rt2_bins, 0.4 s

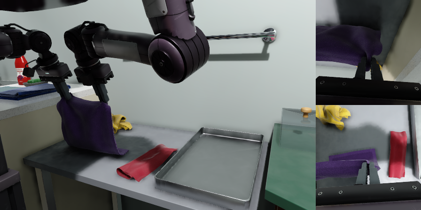R 348 78 939, 38 0 -93, 0 -100 0, 5. L 340 247 940, 37 0 -93, 0 100 0, 10. Base. Camera -257 -432 1104, 86 44 -25, 44 -90 -4

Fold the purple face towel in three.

0 128 128 128 128 128 128 243 128 128 127 128 128 128 236 128 128 128
